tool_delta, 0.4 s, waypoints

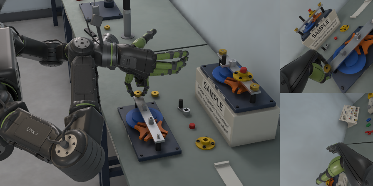R 66 544 1072, 75 -4 66, 65 21 -73, 96, tips 15 -12 123, 21 106 124, 4 106 125, -13 107 122, -28 104 102. L -17 943 1456, 1 100 0, -100 1 -1, 14, tips 17 -26 124, 16 -65 125, 7 -45 70, -10 -41 62, -22 -41 56. Base. Camera 1027, -1 54 84, 100 1 0

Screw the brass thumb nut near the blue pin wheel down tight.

R500500500 L500500500500500500486t492484497i506515496m500500500r500500499l500500500 B500500500
